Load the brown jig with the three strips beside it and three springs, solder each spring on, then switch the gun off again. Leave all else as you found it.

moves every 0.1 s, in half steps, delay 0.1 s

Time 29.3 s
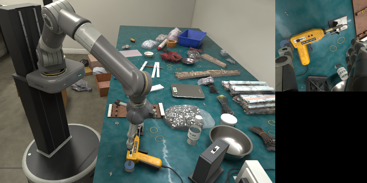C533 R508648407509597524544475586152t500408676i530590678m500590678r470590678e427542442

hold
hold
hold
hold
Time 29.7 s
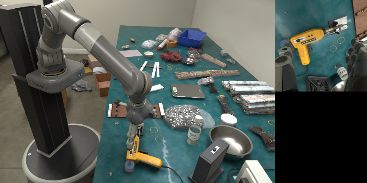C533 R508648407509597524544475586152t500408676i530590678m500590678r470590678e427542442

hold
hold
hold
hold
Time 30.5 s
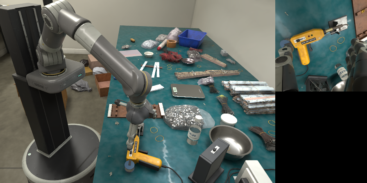C533 R508648407509597524544475586152t500408676i530590678m500590678r470590678e427542442

hold
hold
hold
hold
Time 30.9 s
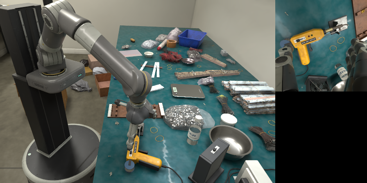C533 R508648407509597524544475586152t500408676i530590678m500590678r470590678e427542442

hold
hold
hold
hold
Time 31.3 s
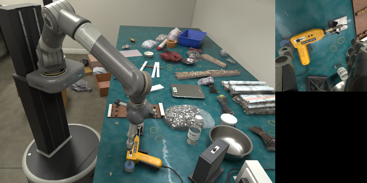C533 R508648407509597524544475586152t500408676i530590678m500590678r470590678e427542442

hold
hold
hold
hold
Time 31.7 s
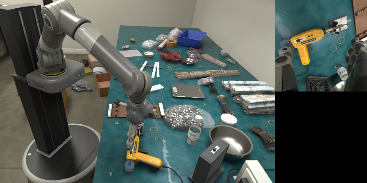C533 R508648407509597524544475586152t500408676i530590678m500590678r470590678e427542442

hold
hold
hold
hold
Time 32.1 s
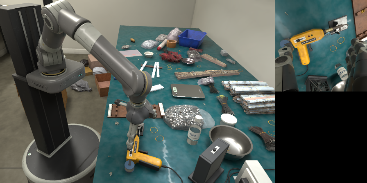C533 R508648407509597524544475586152t500408676i530590678m500590678r470590678e427542442

hold
hold
hold
hold
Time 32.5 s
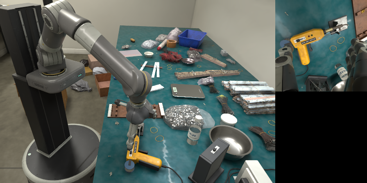C533 R508648407509597524544475586152t500408676i530590678m500590678r470590678e427542442

hold
hold
hold
hold
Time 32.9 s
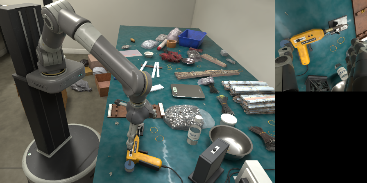C533 R508648407509597524544475586152t500408676i530590678m500590678r470590678e427542442

hold
hold
hold
hold
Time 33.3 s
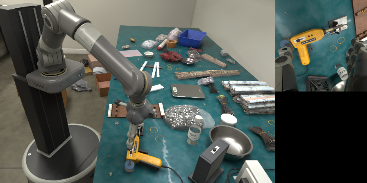C533 R508648407509597524544475586152t500408676i530590678m500590678r470590678e427542442

hold
hold
hold
hold
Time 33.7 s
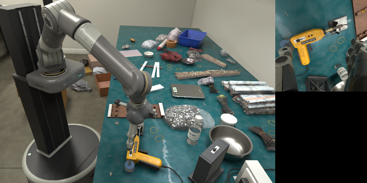C533 R508648407509597524544475586152t500408676i530590678m500590678r470590678e427542442

hold
hold
hold
hold
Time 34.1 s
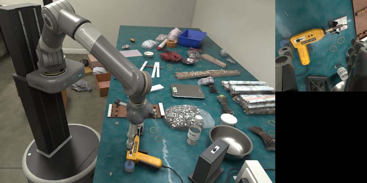C533 R508648407509597524544475586152t500408676i530590678m500590678r470590678e427542442

hold
hold
hold
hold
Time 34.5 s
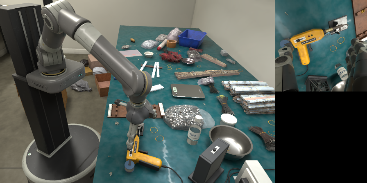C533 R508648407509597524544475586152t500408676i530590678m500590678r470590678e427542442

hold
hold
hold
hold
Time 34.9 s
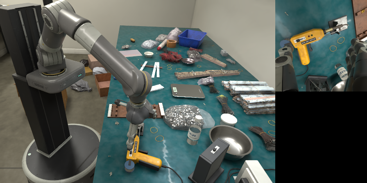C533 R508648407509597524544475586152t500408676i530590678m500590678r470590678e427542442

hold
hold
hold
hold
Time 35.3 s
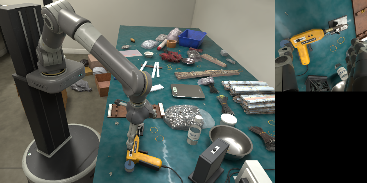C533 R508648407509597524544475586152t500408676i530590678m500590678r470590678e427542442

hold
hold
hold
hold
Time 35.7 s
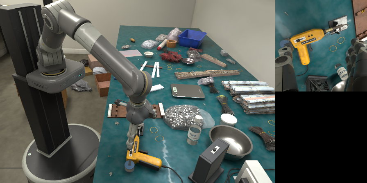C533 R508648407509597524544475586152t500408676i530590678m500590678r470590678e427542442

hold
hold
hold
hold
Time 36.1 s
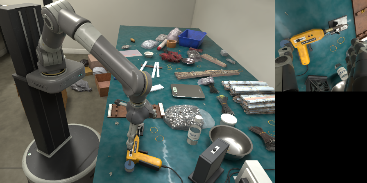C533 R508648407509597524544475586152t500408676i530590678m500590678r470590678e427542442

hold
hold
hold
hold
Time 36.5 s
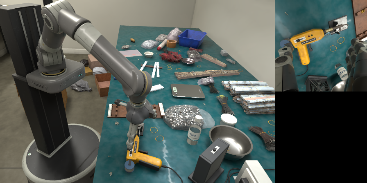C533 R508648407509597524544475586152t500408676i530590678m500590678r470590678e427542442

hold
hold
hold
hold
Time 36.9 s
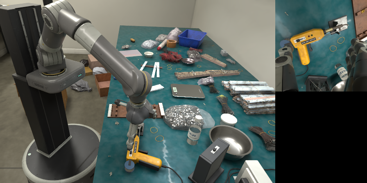C533 R508648407509597524544475586152t500408676i530590678m500590678r470590678e427542442

hold
hold
hold
hold
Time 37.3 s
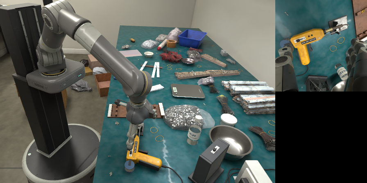C533 R508648407509597524544475586152t500408676i530590678m500590678r470590678e427542442

R501526502
R504550503
R505552504
R501536506
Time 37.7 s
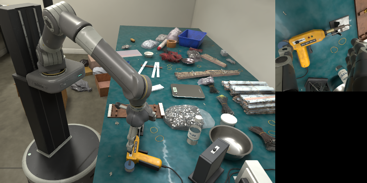C533 R508655407508597524544475586152t500408676i530590678m500590678r470590678e429545440

R499522507
R500514504
R501508502
hold
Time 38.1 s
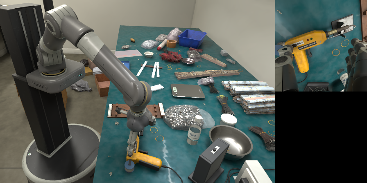C533 R508659408509597524544475586152t500407676i530590678m500590678r470590678e429546439

R500502504
R499502507
R501500511
R501500513
